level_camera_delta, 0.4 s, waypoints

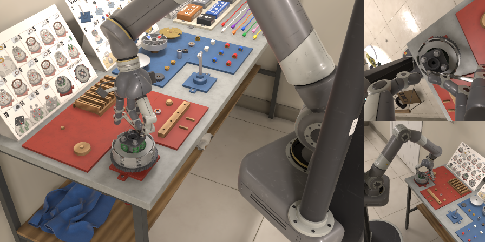R -100 738 905, 18 93 -31, -47 36 80, 14, tips 0 -20 158, 30 123 159, 0 18 160, -30 123 159. Base. Camera 862, 0 61 79, 100 -1 0

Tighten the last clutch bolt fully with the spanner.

R524501503498548498499t500500500i500502498m500500500r500503497 B500500501
